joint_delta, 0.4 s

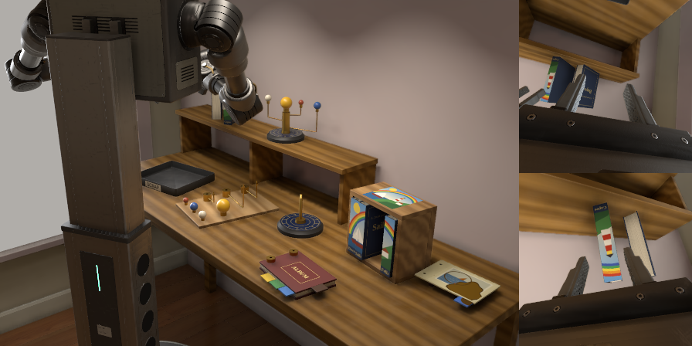R joints 42 -3 -52 84 25 -81 24, 676 10 344, 71 4 -70, -6 100 -1, 55. L joints 33 52 -44 122 -44 -49 91, 552 257 324, 73 -24 -64, 32 95 0, 59. Torso joints 929. Base. Camera -1219 -858 788, 88 33 -35, 35 -93 0

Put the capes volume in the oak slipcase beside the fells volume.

R498479535447477542491500 L500500500499500501499500 B500500500
